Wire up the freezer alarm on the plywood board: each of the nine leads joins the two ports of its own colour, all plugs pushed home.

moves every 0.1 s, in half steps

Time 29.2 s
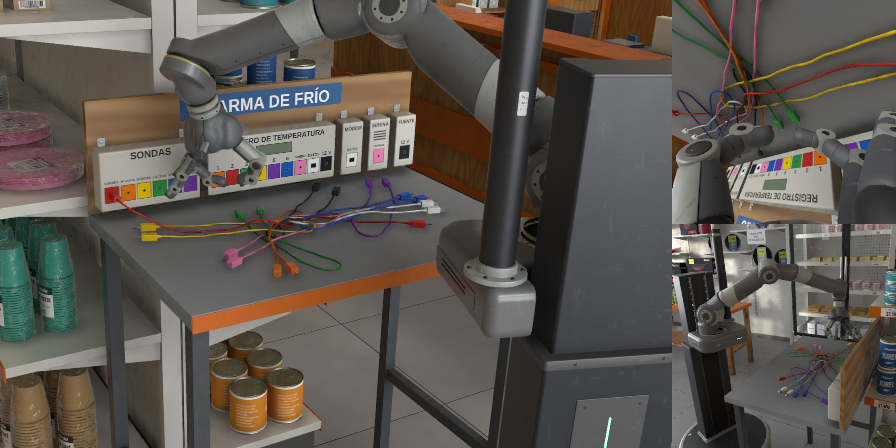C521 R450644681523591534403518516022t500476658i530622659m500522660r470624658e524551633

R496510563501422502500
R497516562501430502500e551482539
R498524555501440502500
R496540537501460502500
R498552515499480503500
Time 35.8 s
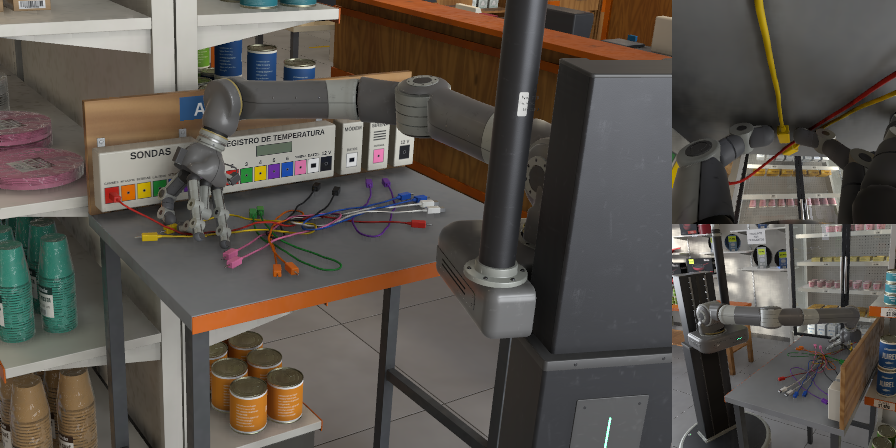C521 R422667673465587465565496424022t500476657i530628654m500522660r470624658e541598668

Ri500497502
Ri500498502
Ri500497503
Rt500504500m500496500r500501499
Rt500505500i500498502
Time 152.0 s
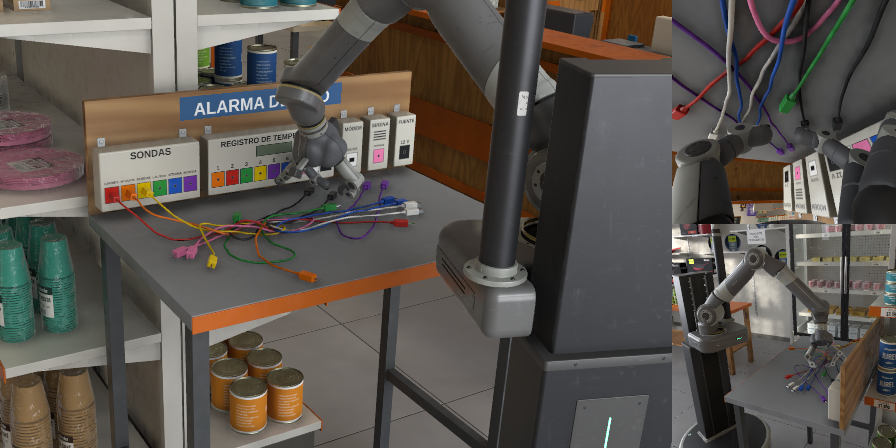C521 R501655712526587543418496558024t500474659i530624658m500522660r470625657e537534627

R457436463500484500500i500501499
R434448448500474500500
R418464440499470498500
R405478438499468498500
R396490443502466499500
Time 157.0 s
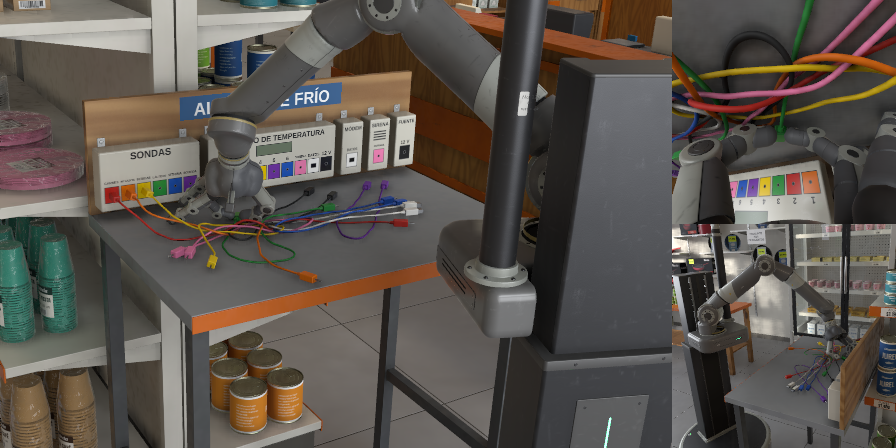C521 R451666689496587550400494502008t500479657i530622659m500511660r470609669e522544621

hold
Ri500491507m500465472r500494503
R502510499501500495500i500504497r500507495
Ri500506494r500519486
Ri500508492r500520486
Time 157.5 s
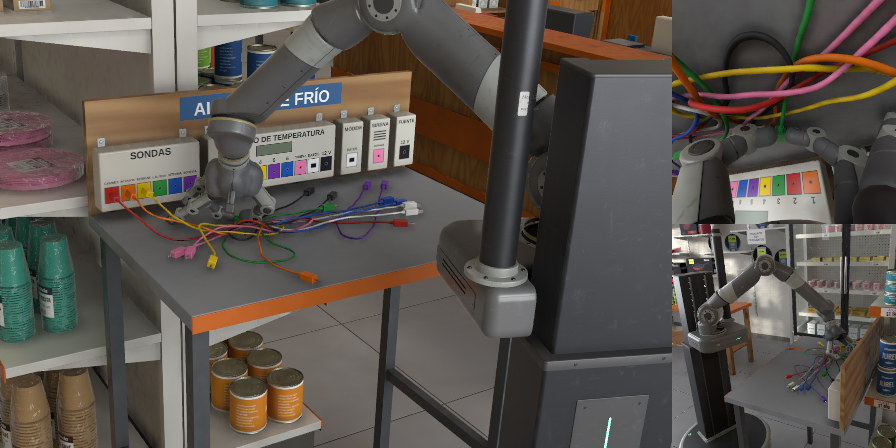C521 R451666689497587550400495502008t500480657i530625657m500511660r470611667e522544620

R502508499r500515488
hold
Ri500501499
Ri500498502r500504496
Ri500497503
hold
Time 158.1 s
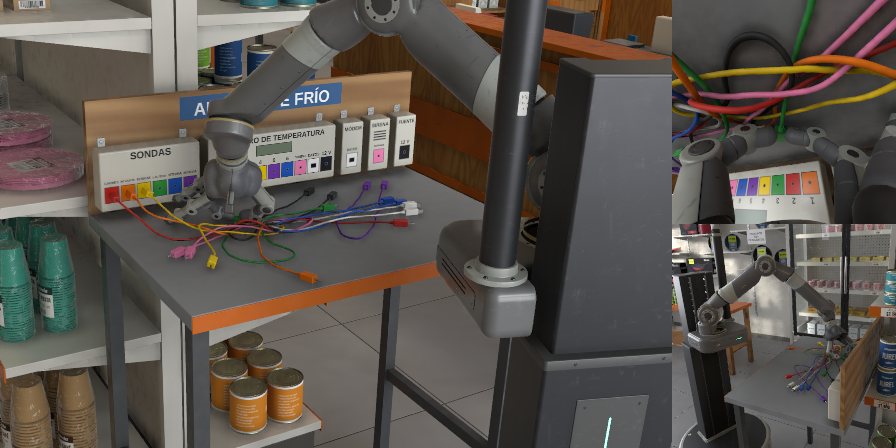C521 R451666689498586550400496502008t500480657i530627654m500511660r470623659e521544620

hold
R502502499i500496504
R502492499i500494505
R501472495500498500500i500493506
R496448489499496503500
R483426480500488507500i500501499
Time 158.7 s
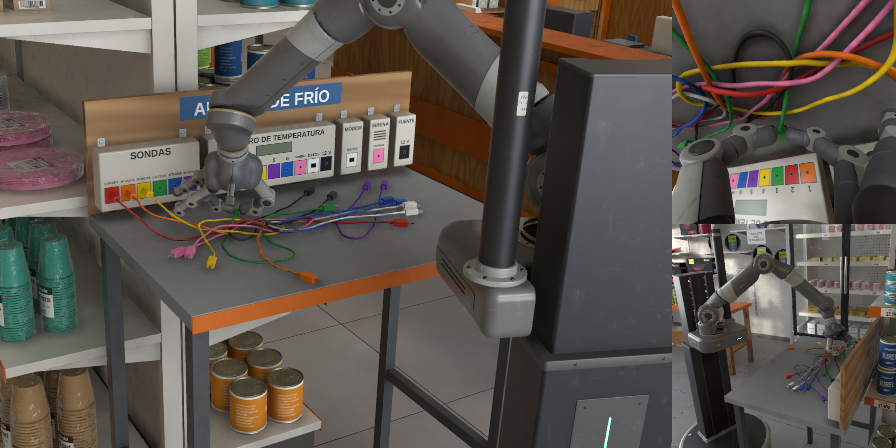C521 R450660688496587550400495500008t500480657i530621660m500511660r470623659e524540619

R472418472498478513500i500503498
R454428462493464520500
R438446455489454525500
R431482455487450529500
R431514458484450528500
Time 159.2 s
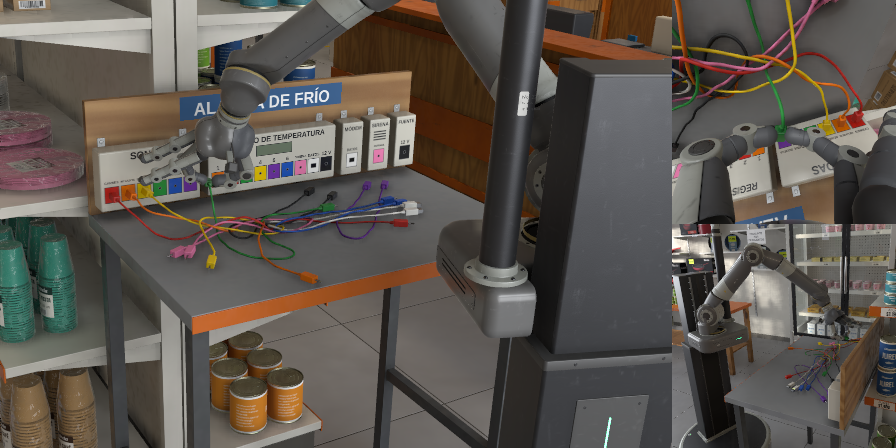C521 R436644677463585537409475467008t500480657i530624658m500511660r470623658e538530622

R444532473486460523500
R461538489490474515500
R477534497495486508500
R490526503
hold
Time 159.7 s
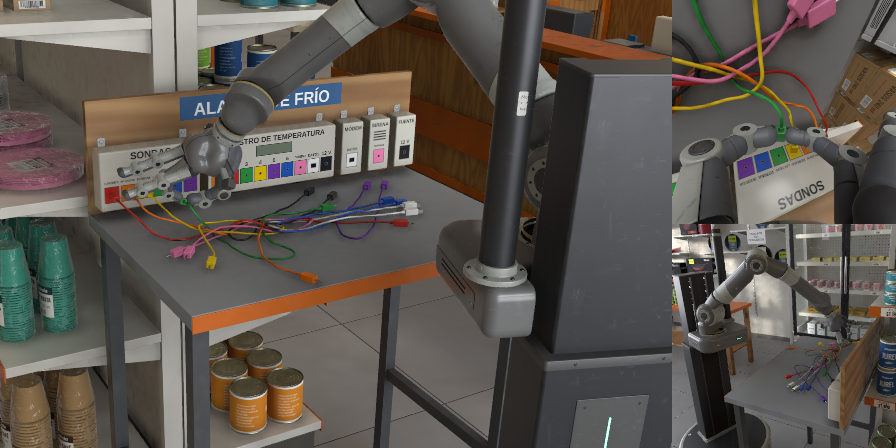C521 R426652673448583521422463450008t500480657i530624658m500511660r470623658e539538636

R501504502
hold
R500500500498500501500
R500500500
hold
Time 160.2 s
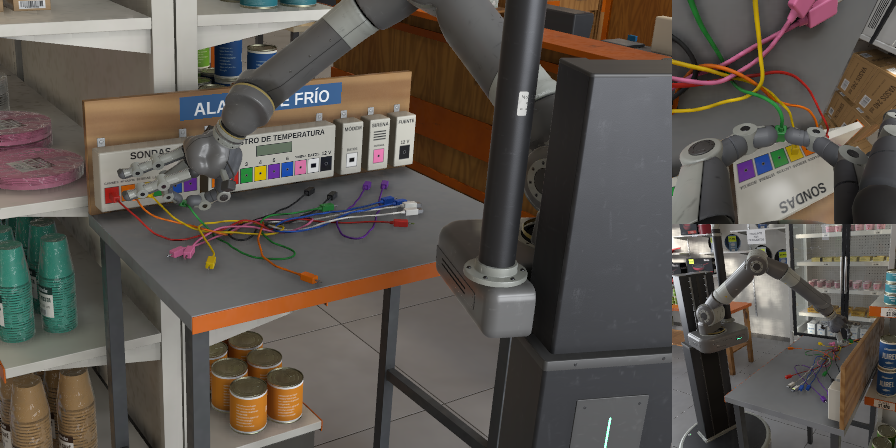C521 R426653673447582520422462451008t500480657i530624658m500511660r470623658e539538637

R499500503501500502500
R488502519508500505500
R476504538511502507500
R469506549513502511500
R469508553514502512500
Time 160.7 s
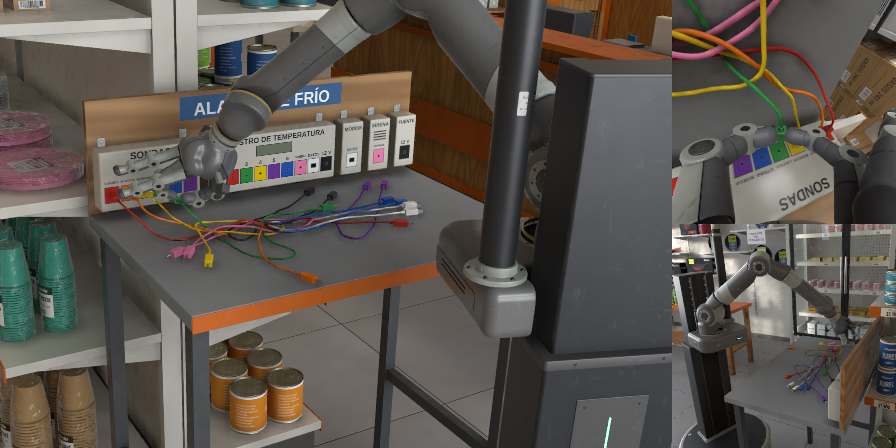C521 R421654680443578526423461449008t500480657i530624658m500511660r470623658e535541635

R474502546510502508500
R478500534505500504500
R487498524
R491500517
R490498515
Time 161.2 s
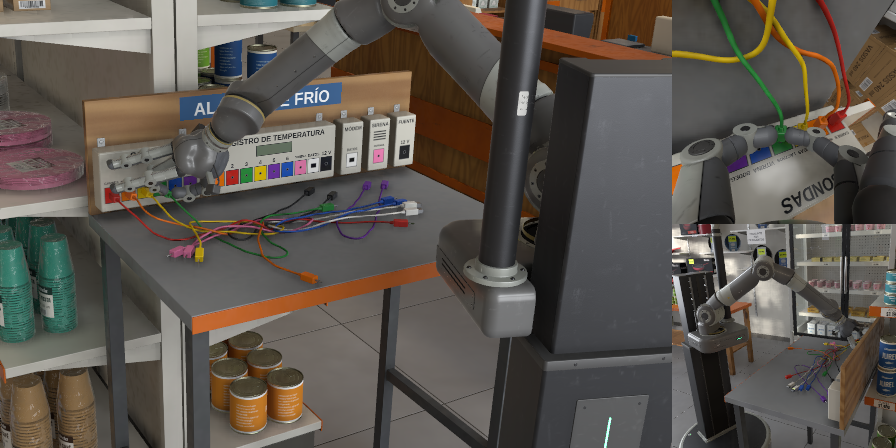C521 R415654689440574530425461447008t500480657i530624658m500511660r470623658e532546637

R491500517
R489500521
R487500524
R487498524
R484500528
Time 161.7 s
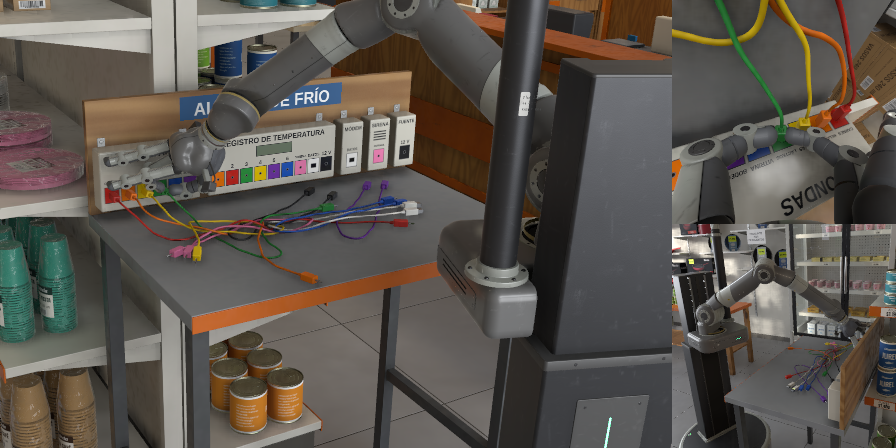C521 R413654692440574530425461447008t500480657i530624658m500511660r470624658e531549641

R487500522501500502500i500502498r500507493
Rr500507493
Rr500507493
hold
Rt500518490m500471480r500502498
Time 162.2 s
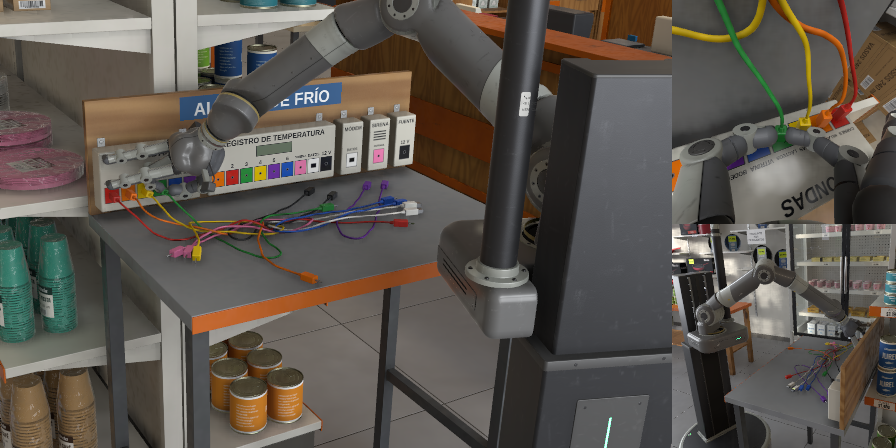C521 R413654692440574530425460447008t500480657i530625656m500511660r470629653e531550640

R489500521t500506497m500489495r500499501
R491500520t500499500m500500501r500498502
R491500517t500498500m500502500
R498502508t500497500m500503500
R500500504t500496500m500503499
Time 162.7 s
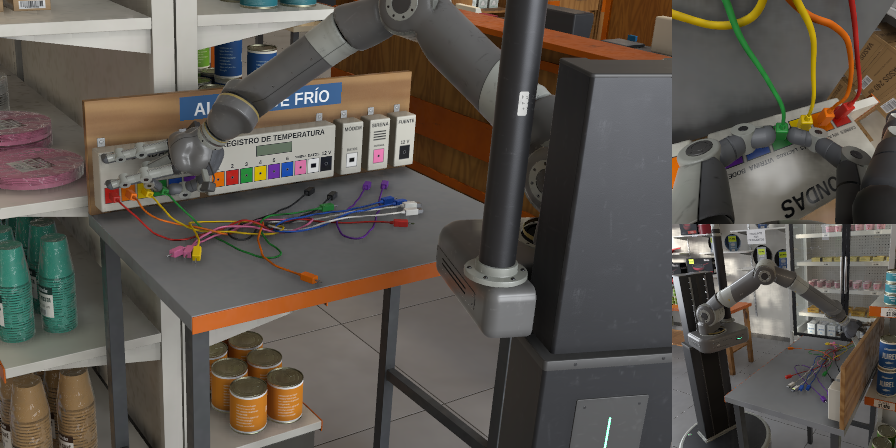C521 R412654694439573530426461445013t500477657i530625656m500514660r470630652e531550641

R503500501t500494501i500499501m500509500r500496504
R505496497t500498501m500510500r500495505
R505492492t500501501m500505500r500494506
R511486487
R516480479t500502500
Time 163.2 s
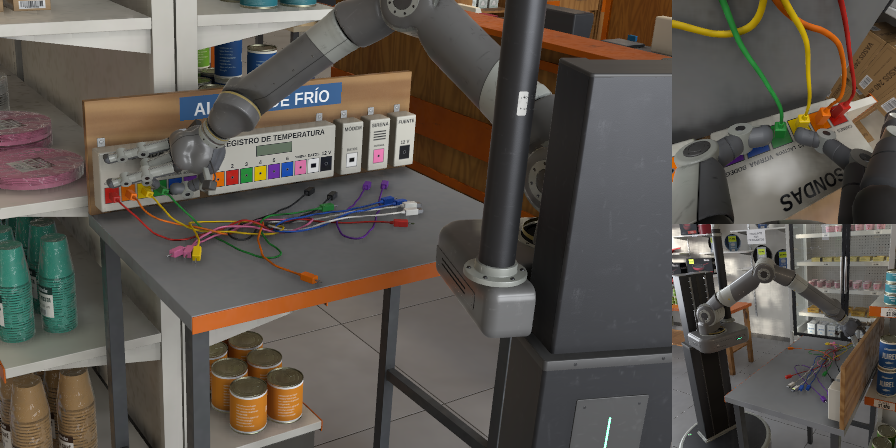C521 R414653692439574530425460447024t500475658i530625657m500523660r470625657e532547639

R526466473499504498500m500499500
R536460471498508497500r500500499
R556460481500516496500r500501499
R579468495500526493500r500502498
R598478512501536490500r500504496e511450424
